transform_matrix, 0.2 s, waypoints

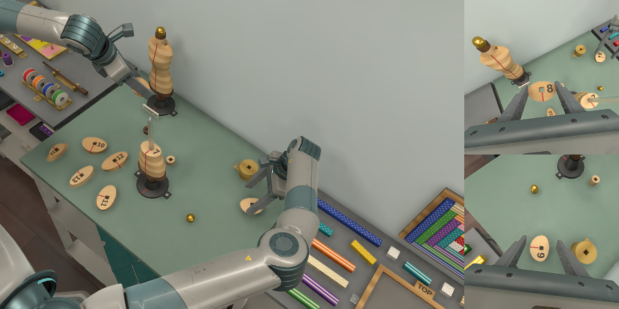R 692 -264 62, -25 30 -92, 77 64 0, 76. L 649 130 288, 48 -18 -86, -35 -94 -1, 67. Base. Camera 51 -503 1199, 52 27 -81, 60 -79 13
right matrix: -0.589 0.769 -0.247 0.692 0.710 0.639 0.296 -0.264 0.386 -0.001 -0.923 0.062; gripper: 0.076
left matrix: 0.802 -0.348 0.485 0.649 -0.301 -0.937 -0.175 0.130 0.515 -0.005 -0.857 0.288; gripper: 0.067
base: 0.000 0.000 0.000

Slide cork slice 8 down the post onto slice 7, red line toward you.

right matrix: -0.605 0.757 -0.247 0.699 0.702 0.653 0.285 -0.274 0.377 -0.001 -0.926 0.054
left matrix: 0.854 -0.092 0.512 0.594 -0.081 -0.996 -0.043 0.053 0.514 -0.005 -0.858 0.352; gripper: 0.056
base: -0.001 0.000 0.000
